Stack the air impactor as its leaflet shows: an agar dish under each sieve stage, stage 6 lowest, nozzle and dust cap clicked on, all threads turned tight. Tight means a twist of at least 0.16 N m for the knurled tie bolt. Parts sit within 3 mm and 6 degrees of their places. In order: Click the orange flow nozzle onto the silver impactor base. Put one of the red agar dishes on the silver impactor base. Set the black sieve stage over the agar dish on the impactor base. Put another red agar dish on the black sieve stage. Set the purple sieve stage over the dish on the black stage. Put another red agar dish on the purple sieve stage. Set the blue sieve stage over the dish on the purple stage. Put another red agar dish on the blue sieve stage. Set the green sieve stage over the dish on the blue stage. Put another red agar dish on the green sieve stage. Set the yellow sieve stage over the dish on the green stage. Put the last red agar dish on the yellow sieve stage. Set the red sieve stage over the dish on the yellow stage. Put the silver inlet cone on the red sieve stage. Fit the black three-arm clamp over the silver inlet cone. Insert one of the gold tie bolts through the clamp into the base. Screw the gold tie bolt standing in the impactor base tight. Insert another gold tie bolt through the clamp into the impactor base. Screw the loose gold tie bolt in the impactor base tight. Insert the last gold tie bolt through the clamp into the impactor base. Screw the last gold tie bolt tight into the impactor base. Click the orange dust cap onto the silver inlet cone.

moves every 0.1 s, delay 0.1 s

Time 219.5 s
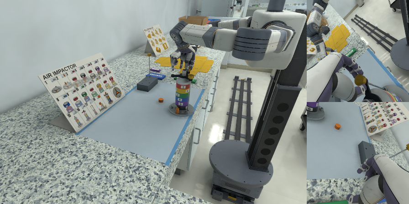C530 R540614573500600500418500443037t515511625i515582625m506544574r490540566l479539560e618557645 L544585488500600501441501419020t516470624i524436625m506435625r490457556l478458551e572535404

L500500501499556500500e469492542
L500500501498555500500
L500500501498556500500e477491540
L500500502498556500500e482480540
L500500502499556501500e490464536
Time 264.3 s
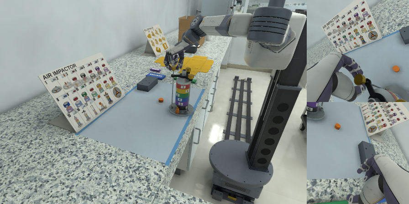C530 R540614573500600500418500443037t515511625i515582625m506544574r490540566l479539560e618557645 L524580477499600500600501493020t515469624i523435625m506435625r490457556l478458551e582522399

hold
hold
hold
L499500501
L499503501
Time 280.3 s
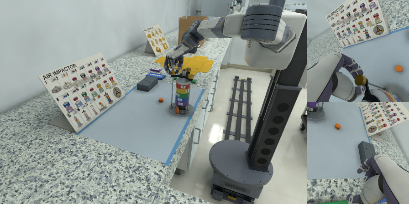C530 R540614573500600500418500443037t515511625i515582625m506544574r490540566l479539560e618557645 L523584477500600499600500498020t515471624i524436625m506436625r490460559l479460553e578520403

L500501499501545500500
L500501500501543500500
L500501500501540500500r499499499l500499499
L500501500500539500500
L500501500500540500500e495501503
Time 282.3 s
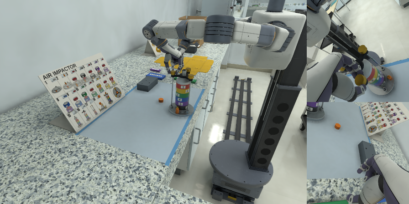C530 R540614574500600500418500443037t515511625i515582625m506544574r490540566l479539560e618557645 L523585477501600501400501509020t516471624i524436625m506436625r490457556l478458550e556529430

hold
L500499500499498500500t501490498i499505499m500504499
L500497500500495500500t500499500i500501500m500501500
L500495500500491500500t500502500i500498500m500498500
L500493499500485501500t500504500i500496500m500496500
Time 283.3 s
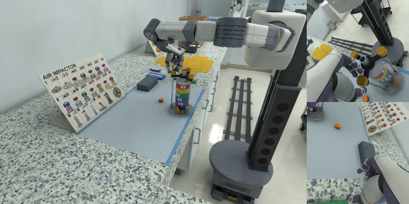C530 R540614573500600499418500443037t515511625i515582625m506544574r490540566l479539560e619557645 L522582477500600499422499438030t515476624i524431625m506431625r490458558l479460552e562529418

L501500499501443501500i500499500m500499500r500500504l500501506e537499459
L501500500501443501500r500500502
L501500500501444500500r500500502l501500504
L501500500501450500500r500500502e531500476
L501500501500455501500r500500502
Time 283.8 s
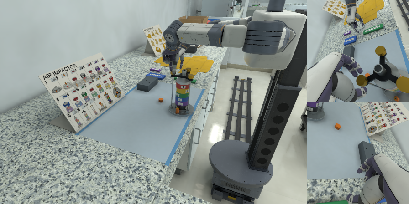C530 R540614573500600499418500443037t515511625i515582625m506544574r490540566l479539560e619557645 L523583477501600500511499401032t515476624i524430625m506430625r490459563l479461559e580529399

L501499501500458501500r500500502
L501499501500458501500
L500500501500459501500r500501501
L500500501500459500500e498504500
L500500501500457500500
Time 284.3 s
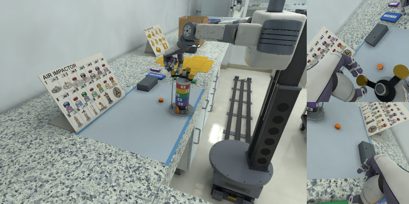C530 R540614573500600500418500443037t515511625i515582625m506544574r490540566l479539560e618557645 L523582477500600499577500436032t515476624i524430625m506430625r490460566l479461560e588528393

L499501500500454500500
L499499501500451501500
L500500501500448500500
L500500501500446500500
L499500501499444500500e461482545
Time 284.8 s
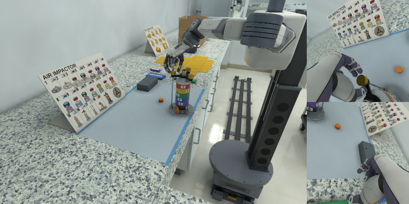C530 R540614573500600500418500443037t515511625i515582625m506544574r490540566l479539560e618557645 L523582477500600501598500519032t515476624i524430625m506430625r490460566l479461560e578525401

L499501501499444499500
L499500501499443499500e468488548
L500501501499443498500e476482546
L500500501499445499500e483477545
L500499500499463499500
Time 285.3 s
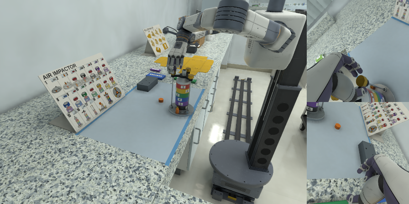C530 R540614573500600500418500443037t515511625i515582625m506544574r490540566l479539560e618557645 L523583477499600501536499593032t515476624i524430625m506430625r490460566l479461560e563517424

L501499500499485499500
hold
hold
L500503500500502500500t500495500i500505500m500504500
L500506501500504500500m500505500
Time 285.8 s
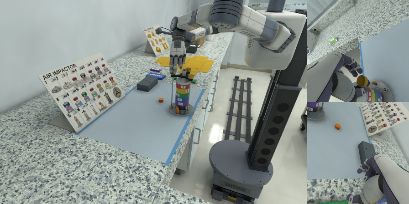C530 R540614573500600500418500443037t515511625i515582625m506544574r490540566l479539560e618557645 L523582477500600500514500599031t515476624i524430625m506430625r490460566l479461560e560514431

L500506500t500495500i500505500m500505500
L500504500t500495500i500501500m500502500
Lt500497499i499502499
L500501500500504500500t501490497i499505498m500504498r500500498l500500498
L500501500500522500500t501484495i499509498m500507497r500500497e507496489
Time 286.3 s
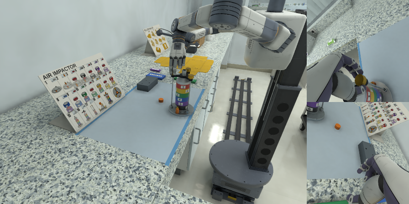C530 R540614573500600500418500443037t515511625i515582625m506544574r490540566l479539560e618557645 L523584477500600500518500598023t515472625i524434625m506434625r490460566l479461560e560515431

L500501499500541500500t501483495i499509498m500508497r500500497l501500497
L500500499500552500500i499509498r500500497
L500500499500553500500r500500497l501500498e525504460
L500500500500553500500r500500497l500500498
L500500500501553500500r500500497l500500498
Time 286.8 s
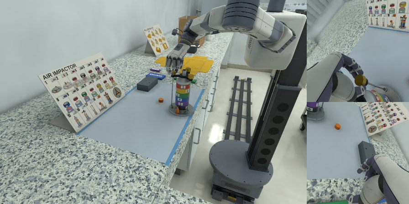C530 R540614573500600499418500443037t515511625i515582625m506544574r490540566l479539560e619557645 L523585477500600500582500557021t515471624i524435625m506435625r490460561l479460556e567515418

L500501499501554500500e535521457
L500501499500554500500t502483495r500499497l500499498
L501500500500550500500
L500501500501546500500e524515479
L500501500501543500500r499499499l500499498
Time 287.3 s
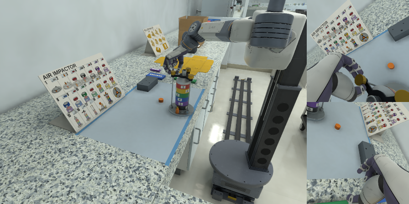C530 R540614573500600500418500443037t515511625i515582625m506544574r490540566l479539560e619557645 L523585477500600499595500467021t515471624i524435625m506435625r491459557l479459553e584525397

L500500500500542500500
L500501500500540500500e501515496
L500501500500540500500r500498499e495517500
L500501500500541500500e489518504
L500501500500544500500e482516510
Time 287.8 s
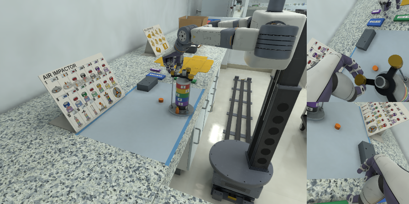C530 R540614573500600500418500443037t515511625i515582625m506544574r490540566l479539560e619557645 L523585477500600500548500412021t515471624i524435625m506435625r490458556l478459551e587531393

L500501500500549499500
L500501500500552500500
L500501500500554500500
L500501500500553500500
L500501500500554500500e465498538
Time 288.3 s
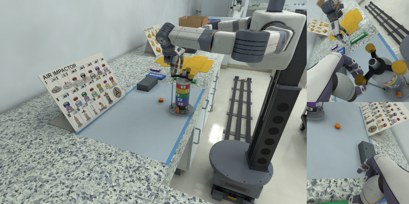C530 R540614573500600500418500443037t515511625i515582625m506544574r490540566l479539560e618557645 L523585477500600500460500408021t515471624i524435625m506435625r490457556l478459551e574536403

L500501500499554500500e467492541
L500500501499554500500
L500500500498554500500e476493539
L500501500499554500500e481488536
L500500500499546500500e488481529
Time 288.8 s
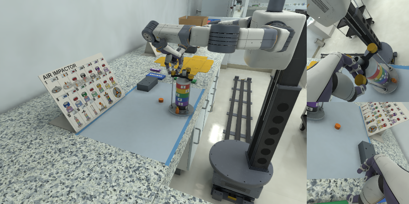C530 R540614573500600500418500443037t515511625i515582625m506544574r490540566l479539560e618557645 L523585477500600501402501481021t516471624i524435625m506435625r490457556l478459551e559534423

L500500500498526500500
L500500499498509501500
L500500499
hold
L500500499499499501500t500490497i499505498m500504498
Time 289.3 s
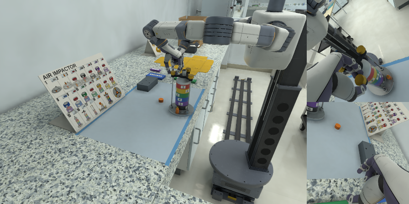C530 R540614573500600500418500443037t515511625i515582625m506544574r490540566l479539560e618557645 L523585477500600501401500514021t516471624i524435625m506436625r490457556l478459551e556530430

L500498499500497500500t500498500i500501500m500501500
L500496499500494500500t500502500i500498500m500498500
L500494499500490500500t500503500i500496500m500496500
L500494500500481500500t500504500i500496500m500496500
L500497500500465500500e510499481
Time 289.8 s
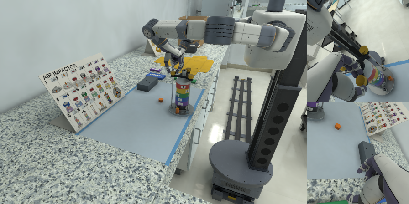C530 R540614573500600500418500443037t515511625i515582625m506544574r490540566l479539560e618557645 L523583477500600500400500502027t516474624i524432625m506432625r490457556l478459551e557529429

L500499499500451500500r500501502l501502502
L500500498500445500500r500502506l500502505e523502462
L501500499500444500500r500501504l500502505
L501500499500445501500e532501459
L501499500501445501500r500502503
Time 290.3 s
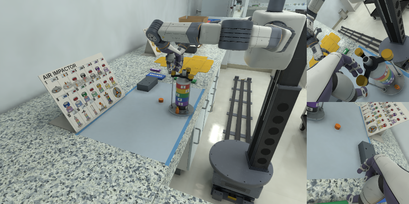C530 R540614573500600500418500443037t515511625i515582625m506544574r490540566l479539560e619557645 L523583477500600499436500423031t515476625i524430625m506430625r490459561l478461556e565530414

L501500500501445501500r500502504l501500502e538499463
L501500500501446500500
L501499500501450501500r500500502
L501500501500454501500l500500502
L501500501500457501500r500499501e519496488
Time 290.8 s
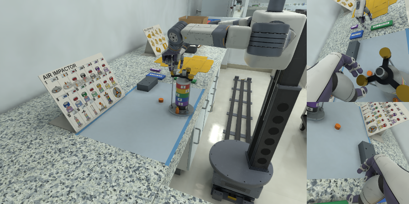C530 R540614573500600499418500443037t515511625i515582625m506544574r490540566l479539560e619557645 L523583477500600500526499403031t515476625i524430625m506430625r490461565l479461558e582530396

L500500501501458501500r500499501
L500499501501459500500
L501500501500459500500e498502501
L500500501500457500500e491507504
L499500501500455500500
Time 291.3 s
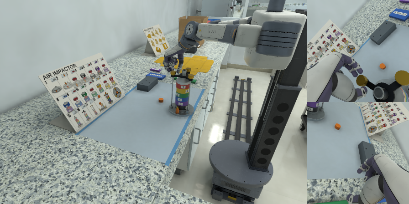C530 R540614573500600500418500443037t515511625i515582625m506544574r490540566l479539560e619557645 L523583477500600500585500448031t515476625i524430625m506430625r490460566l479461560e588529393

L499500501500451500500
L500500501499447500500
L500500501499445500500e462481538
L499500501499445500500
L499500501499444499500e464485546
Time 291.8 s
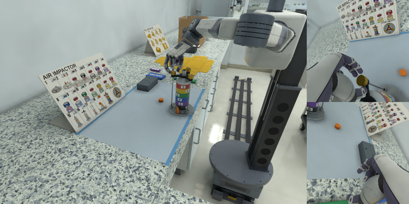C530 R540614573500600500418500443037t515511625i515582625m506544574r490540566l479539560e618557645 L523582477500600501593500536031t515476625i524430625m506430625r490460566l479461560e575525404

L500501501499444499500e469483548
L500501500499444499500e476476549
L500500500499454499500e484479539
L501499500499475499500
hold
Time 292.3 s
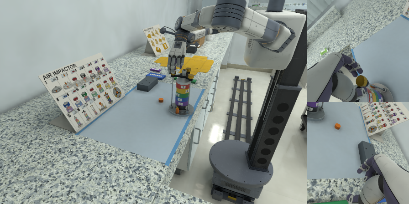C530 R540614574500600500418500443037t515511625i515582625m506544574r490540566l479539560e618557645 L523583478499600500530500595031t515476625i524430625m506430625r490460566l479461560e562516427

hold
L500500500
L500501501500501499500t500494500i499505500m500505500
L500505501500503500500
L500507500500503500500i500506500m500505500
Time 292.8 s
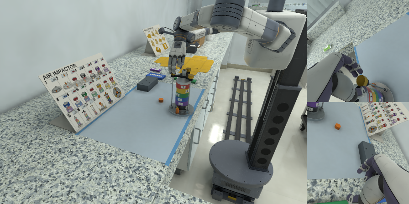C530 R540614573500600500418500443037t515511625i515582625m506544574r490540566l479539560e618557645 L523583478500600500528500596026t516474625i524433626m506433625r490460566l479461560e561515428

L500505499500502500500i500501500m500501500
L500503500t500494498i500504499m500503499r500500499l500500499
Lt501486496i499506498m500505498r500500497l501500497
L500501500500510500500t501482494i499509497m500508497
L500501500500531500500r500500497l501499497
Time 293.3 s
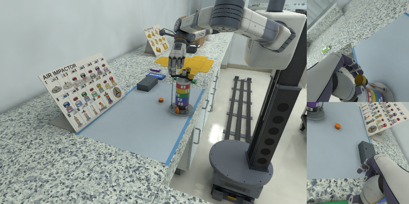C530 R540614574500600500418500443037t515511625i515582625m506544574r490540566l479539560e618557645 L523585478500600500532500595021t515470624i524435625m506435625r490460564l479461558e561516428

L500500499500548500500t501483495m500509497r500500497l501499497e521499466
L500500499500556500500i498509498
L500501499500555500500r500500497l500500498
L500501499500555500500e535518454
L500501499501554500500t501483495r500499497l500500498
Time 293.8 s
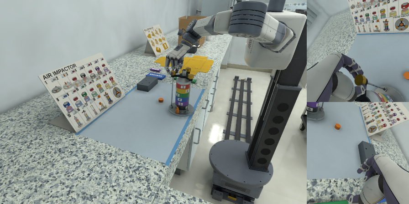C530 R540614573500600499418500443037t515511625i515582625m506544574r490540566l479539560e619557645 L523585477500600500594500535020t516470624i524436625m506436625r490460560l479460554e571519411

L500501499501552500500e535519465
L500501500501549500500
L500501500501545500500m500508497r499499498l500499499
L500501500501542500500
L500501500500540500500
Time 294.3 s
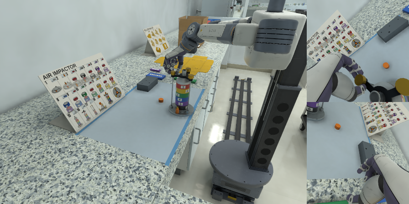C530 R540614573500600500418500443037t515511625i515582625m506544574r490540566l479539560e618557645 L523585477500600500586500449020t516470624i524436626m506435625r490459557l479460552e586528394

L500501500500539500500r500498499l500499499
L500501500500540500500
L500501500501542500500
L500501500500545499500
L499501500500547499500
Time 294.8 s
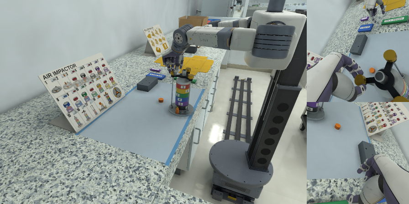C530 R540614573500600500418500443037t515511625i515582625m506544574r490540566l479539560e618557645 L523585477500600500530500405020t516470624i524436626m506435625r490457556l478458551e585531394

L499501500500551500500e469498525
L500501500500554500500
L500501500500556500500
L500501500500557500500e464497541
L500501501499557500500
